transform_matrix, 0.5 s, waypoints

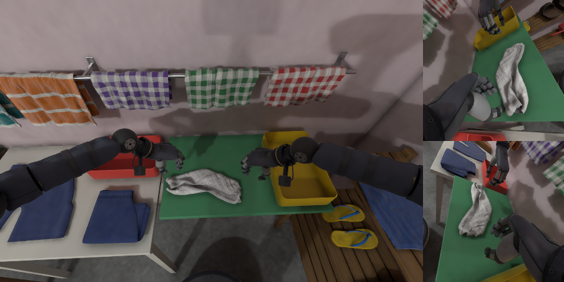R 477 -152 928, 0 0 -100, 49 87 0, 34, tips 15 22 124, 21 71 125, 4 71 125, -13 72 122, -28 74 109. L 513 151 909, 0 1 -100, -39 92 1, 34, tips 15 -23 124, 21 -71 125, 4 -72 125, -13 -72 121, -28 -74 109. Base. Head 0 50. Camera 127 0 1534, 64 0 -77, 0 -100 0
right matrix: -0.873 0.488 -0.001 0.477 0.488 0.873 0.000 -0.152 0.001 -0.001 -1.000 0.928; gripper: 0.034; thumb: 0.015 0.022 0.124; index: 0.021 0.071 0.125; middle: 0.004 0.071 0.125; ring: -0.013 0.072 0.122; little: -0.028 0.074 0.109
left matrix: -0.921 -0.389 -0.004 0.513 -0.389 0.921 0.005 0.151 0.001 0.006 -1.000 0.909; gripper: 0.034; thumb: 0.015 -0.023 0.124; index: 0.021 -0.071 0.125; middle: 0.004 -0.072 0.125; ring: -0.013 -0.072 0.121; little: -0.028 -0.074 0.109
base: 0.000 0.000 0.000
head: 0.000 0.874

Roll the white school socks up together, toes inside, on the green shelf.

right matrix: -0.873 0.487 0.002 0.500 0.487 0.873 0.000 -0.080 -0.001 0.001 -1.000 0.855; thumb: 0.015 0.021 0.124; middle: 0.004 0.072 0.125; little: -0.028 0.075 0.109
left matrix: -0.952 -0.307 -0.002 0.529 -0.307 0.952 0.001 0.100 0.001 0.001 -1.000 0.854; thumb: 0.015 -0.022 0.124; index: 0.021 -0.070 0.125; ring: -0.013 -0.073 0.121
head: 0.002 0.874
